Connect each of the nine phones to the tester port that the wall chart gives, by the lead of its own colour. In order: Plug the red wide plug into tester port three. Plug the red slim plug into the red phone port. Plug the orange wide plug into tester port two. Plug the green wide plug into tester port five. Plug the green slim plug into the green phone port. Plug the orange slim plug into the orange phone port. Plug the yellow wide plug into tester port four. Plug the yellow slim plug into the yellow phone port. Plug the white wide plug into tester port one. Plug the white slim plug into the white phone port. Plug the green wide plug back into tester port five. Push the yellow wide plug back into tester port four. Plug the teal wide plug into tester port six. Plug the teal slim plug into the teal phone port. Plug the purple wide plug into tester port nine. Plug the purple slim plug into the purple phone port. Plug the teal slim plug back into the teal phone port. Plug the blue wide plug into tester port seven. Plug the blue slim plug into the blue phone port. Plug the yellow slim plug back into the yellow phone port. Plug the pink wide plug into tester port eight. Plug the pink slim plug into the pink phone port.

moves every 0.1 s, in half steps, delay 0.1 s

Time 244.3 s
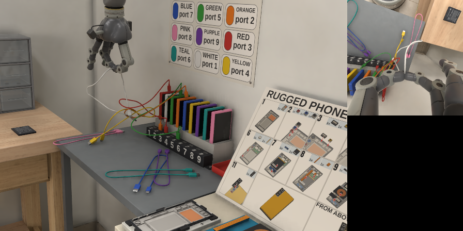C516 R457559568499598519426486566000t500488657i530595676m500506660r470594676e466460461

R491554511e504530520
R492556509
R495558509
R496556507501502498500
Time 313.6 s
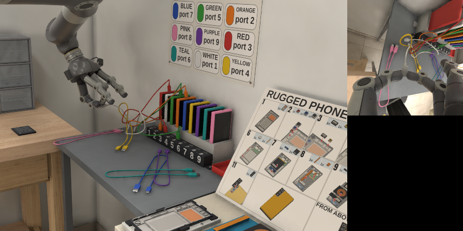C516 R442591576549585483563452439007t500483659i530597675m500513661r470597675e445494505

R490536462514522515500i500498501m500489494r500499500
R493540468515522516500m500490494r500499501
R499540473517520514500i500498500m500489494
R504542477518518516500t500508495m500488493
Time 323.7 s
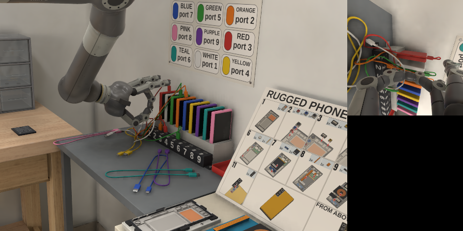C516 R486588569577536553529407520000t500489658i530602673m500507660r470599675e468492474

R489476509i500495502r500496501
R488476511i500496502r500496501
R488476511i500497501
R489476509e499492502
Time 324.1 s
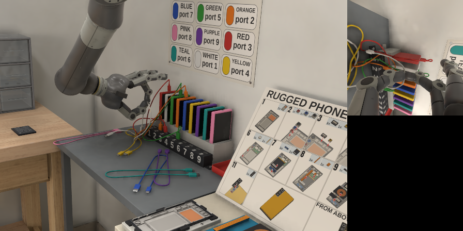C516 R483583571577536553529407520000t500489658i530597675m500507660r470595676e467489475

R491476511
R491476508
R492476506
R495476503
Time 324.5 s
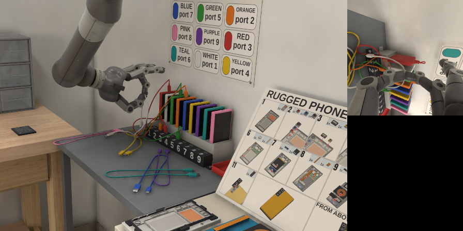C516 R481577573577536552529407520000t500489658i530594676m500507660r470594676e467486475

R496476502
R499476502
R499482502
R497492500
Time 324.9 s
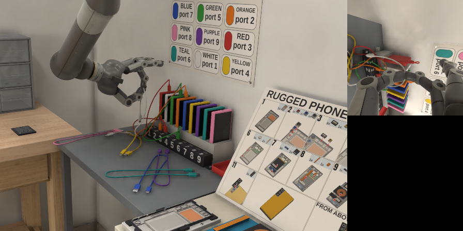C516 R480572573577536553529407520000t500489658i530594676m500507660r470594676e466482475

hold
hold
hold
hold
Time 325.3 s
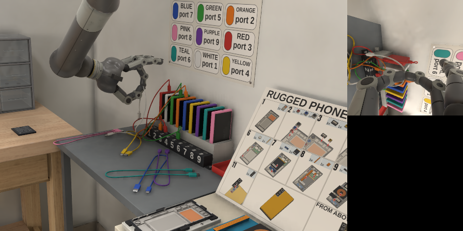C516 R480571573577536553529407520000t500489658i530594676m500507660r470594676e466481475

hold
hold
hold
hold
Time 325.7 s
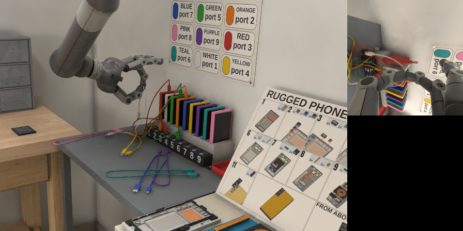C516 R480571573577536553529407520000t500489658i530594676m500507660r470594676e466481475

R497484497e502494491
R491472495
R484470491
R478474489499500502500
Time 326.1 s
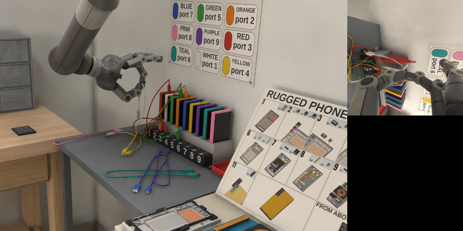C516 R479568573577536553529407520000t500489658i530594676m500507660r470594676e466479473

R468488485495500506500
R456500481494498510500
R449508480492498512500e500494497
R447512478492498512500e499500502
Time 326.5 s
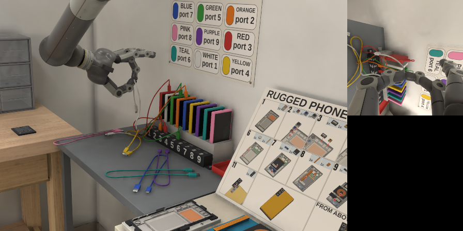C516 R471565569575541552533409523000t500489658i530594676m500507660r470594676e466475472

R447516478492498512500e497496503
R449514477490498512500e496498505
R449516477490498512500
R450516478492498512500
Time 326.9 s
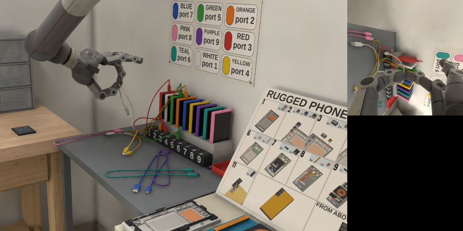C516 R459568564570551550541414530000t500489658i530594676m500507660r470594676e466474472

R454518479492498512500
R460518482492498509500e498504506
R465518483492500509500e499508504
R466518484492500509500e500506506
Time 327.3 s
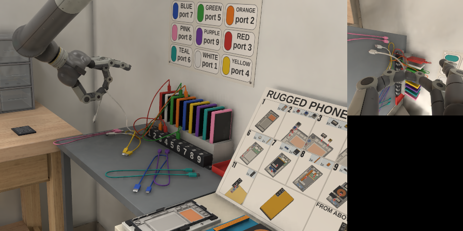C516 R449572560565559548547419535000t500489658i530594676m500507660r470594676e465474474

R468518485493498508500
R468520485493498508500
R466522484492498509500
R469520484494498510500
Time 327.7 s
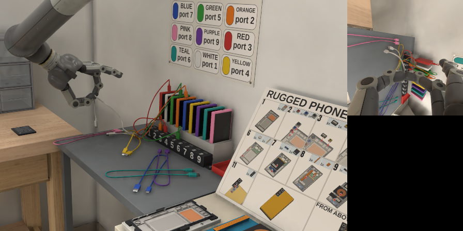C516 R442577556560565546552424540000t500489658i530594676m500507660r470594676e465475476

R476522485494496510500e507514492
R485526484492496509500e510518488
R493528486493496508500
R499526489493496508500
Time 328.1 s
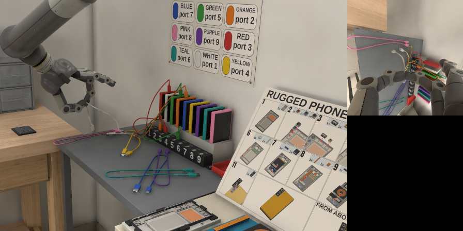C516 R436582553554572543556431545000t500489658i530594676m500507660r470594676e465478475

R502526489493496508500
R506526487493498508500
R509528484495498509500e514514475
R510528482496498507500e515520471
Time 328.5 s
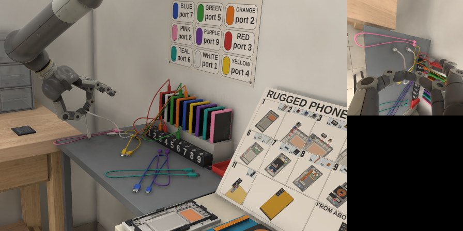C516 R436589550549577541558436550000t500489658i530594676m500507660r470594676e467480472

R513526482495498506500e515516471
R511524481493496508500
R513524482493496508500
R511526481495498506500
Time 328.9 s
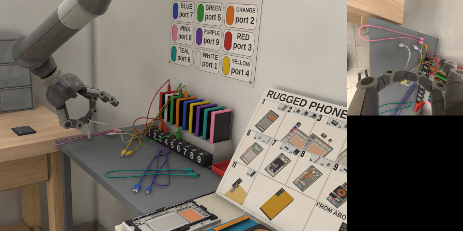C516 R439595546544581539561441554000t500489658i530594676m500507660r470594676e470483466

R512526484495498506500
R512526484495498506500
R513524482495498506500e508512478
R512522484495498506500e508512478
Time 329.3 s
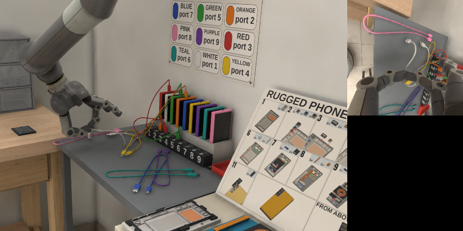C516 R441601542540585536562447557000t500489658i530594676m500507660r470594676e472485462

R512524486496498505500e507508482
R512524484496498505500e507512480
R512522484495498506500
R513522485496498505500
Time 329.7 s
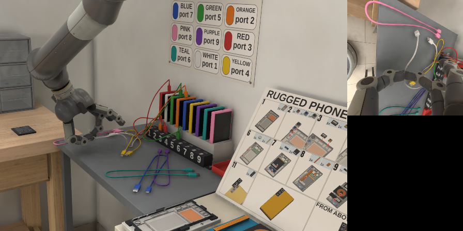C516 R443606538536587533563451560000t500489658i530594676m500507660r470594676e473487457

R512522486496498505500
R509520487496498505500
R507510492
R503502497
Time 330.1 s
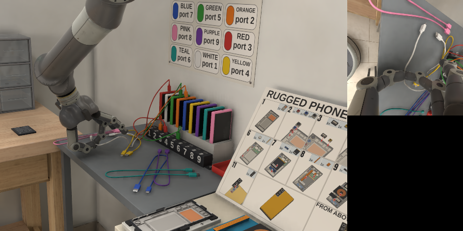C516 R446611535532590531564455563000t500489658i530594676m500507660r470594676e474488455

hold
R500500500
hold
hold
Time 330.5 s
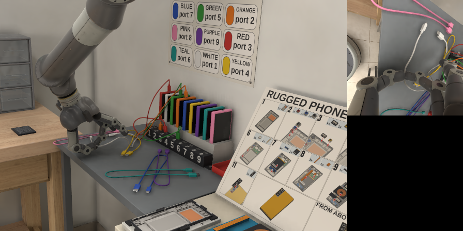C516 R446611535532590531564456563000t500489658i530594676m500507660r470594676e474488454

hold
hold
hold
hold
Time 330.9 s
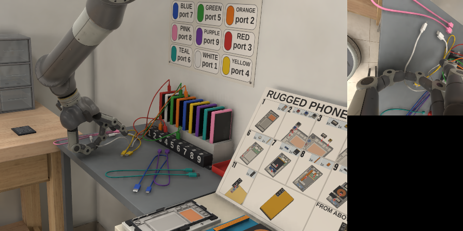C516 R446611535532590531564456563000t500489658i530594676m500507660r470594676e474488454

hold
hold
hold
hold
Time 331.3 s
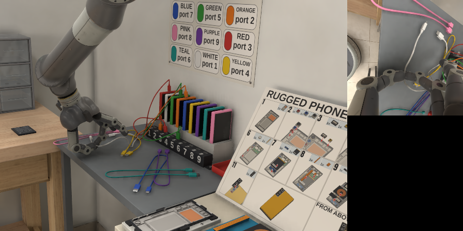C516 R446611535532590531564456563000t500489658i530594676m500507660r470594676e474488454

hold
hold
hold
hold
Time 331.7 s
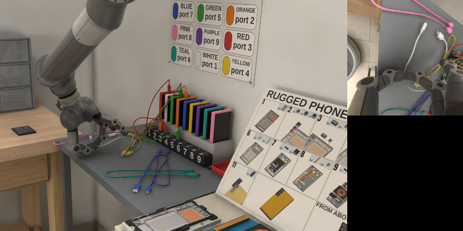C516 R446611535532590531564456563000t500489658i530594676m500507660r470594676e474488454

hold
hold
hold
hold
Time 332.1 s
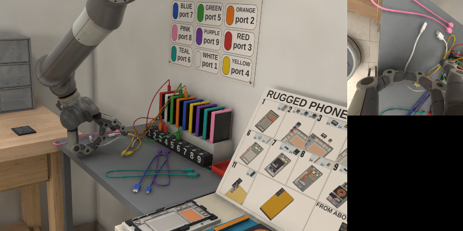C516 R446611535532590531564456563000t500489658i530594676m500507660r470594676e474488454

hold
hold
hold
hold
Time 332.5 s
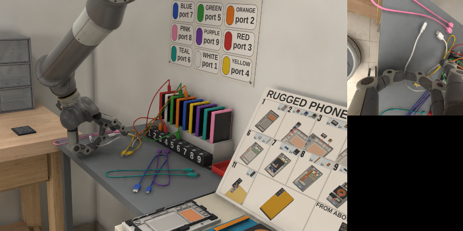C516 R446611535532590531564456563000t500489658i530594676m500507660r470594676e474488454

Rt500508495i500502499m500487492r500503499
Rt500502497i500513494m500496496r500514494
Rt500494500i500519490m500507499r500519490
Rt500491501i500522486m500511500r500521487
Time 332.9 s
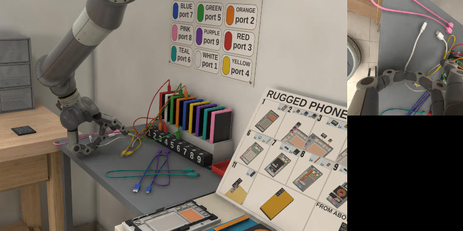C516 R446611535532590531564456563000t500489658i530598675m500507660r470599674e474488454

Rt500490501i500516489m500512501r500515489
Ri500512490r500512490
Rt500497500i500507494m500502501
Rt500500499
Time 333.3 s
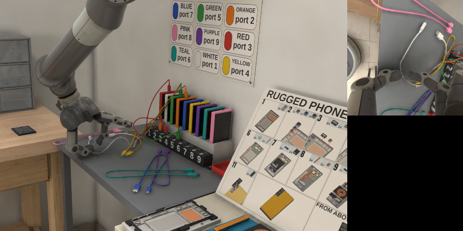C516 R446611535532590531564456563015t500480658i530621660m500519660r470620661e474488454

Rt500501500m500499500
hold
R498494499497504500500
R494480495494514500500
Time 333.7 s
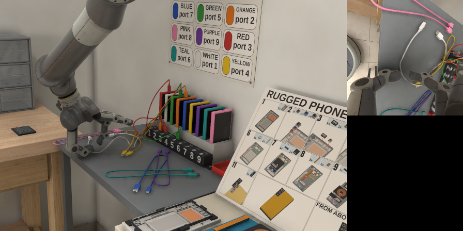C516 R446611535532590531564456563015t500480658i530625657m500518660r470624657e474488454

R492468493492520501500e490472523
R495466496489524501500
R507466498487530502500
R519462506485538503500e478456544
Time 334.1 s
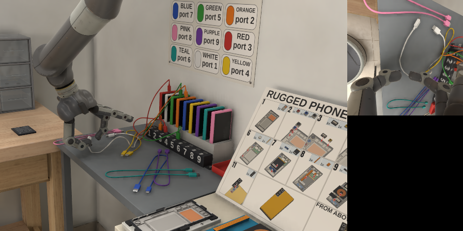C516 R445606533535591521573459555015t500480658i530625657m500518660r470624657e472482459

R530460508480544504500e476460543
R538462509479548506500e476464540
R543468511481548507500e478474534
R549474513482548508500e483488533
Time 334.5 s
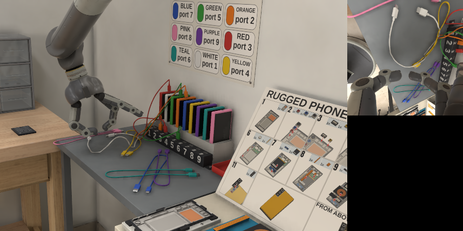C516 R452598534535594498588468534015t500480658i530625657m500518660r470624657e468474467

R553486512481550510500e488504529
R555500513482548511500e492524530
R553514512485548514500
R550526509487548515500
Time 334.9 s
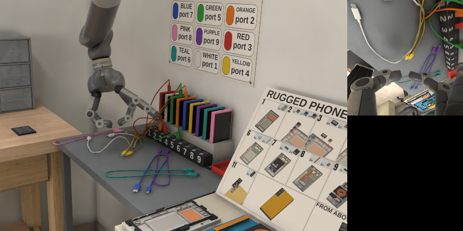C516 R463594536522594475597478502015t500480658i530625657m500518660r470625657e465474473

R544534507488546514500
R537540506490544512500
R526542504492538512500
R514540502495528509500
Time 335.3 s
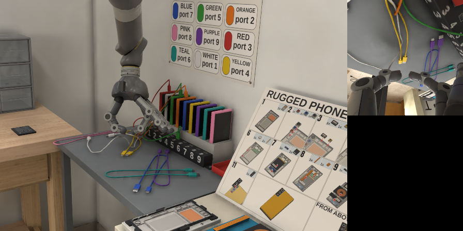C516 R472601537499592462594488468015t500480658i530625657m500518660r470625657e464486480

R504532501498516506500
R500516500499506502500
hold
R501498498501500498500
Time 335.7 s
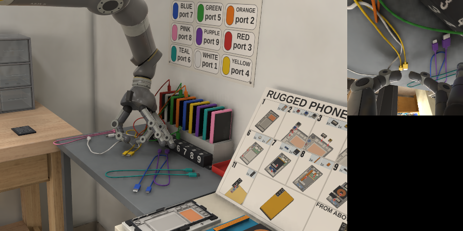C516 R474608538488591460589491455015t500480658i530625657m500518660r470625657e463495483

hold
R500500500
hold
hold
